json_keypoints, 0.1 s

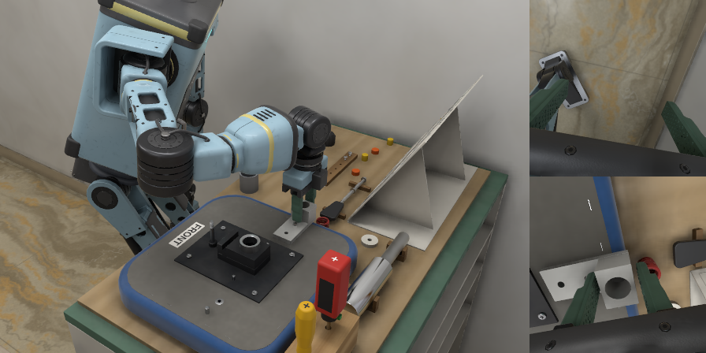R 413 -372 934, -1 1 -100, 50 87 1, 43. L -24 279 340, -4 9 -100, 50 87 6, 110. Base. Camera 399 -1354 1648, -6 84 -54, 100 7 0
{"right": {"points": [413.5, -373.7, 1054.0, 397.1, -399.6, 933.8, 428.6, -344.8, 934.3]}, "left": {"points": [-19.2, 268.4, 459.9, 8.1, 335.4, 344.2, -56.6, 222.9, 336.8]}, "base": [0.0, 0.0, 0.000]}

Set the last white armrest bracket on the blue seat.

{"right": {"points": [413.7, -372.9, 1070.3, 397.4, -399.0, 950.1, 428.9, -344.1, 950.6]}, "left": {"points": [-19.1, 268.6, 459.9, 8.3, 335.6, 344.2, -56.5, 223.2, 336.8]}}
